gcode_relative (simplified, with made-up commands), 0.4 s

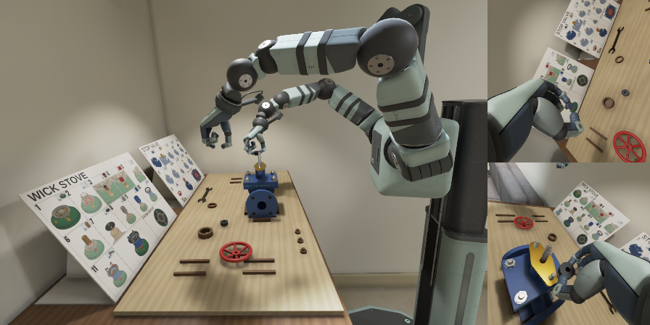R 537 -2 216, -24 24 -94, 71 70 0, 12, tips 14 22 91, 14 55 92, 5 38 53, -8 36 47. L 558 294 298, -1 0 -100, -98 20 1, 11, tips 14 -22 91, 14 -57 92, 5 -36 62, -8 -34 55. Base. Camera 284 876 417, 32 -92 -24, -95 -31 -6

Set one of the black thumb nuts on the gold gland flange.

T1 G91 G1 X0.4 Y2.1 Z-0.7 A0.0 B-0.2 C0.0 S0.0
T2 G91 G1 X-0.1 Y0.4 Z0.0 A0.0 B0.0 C0.0 S11.5
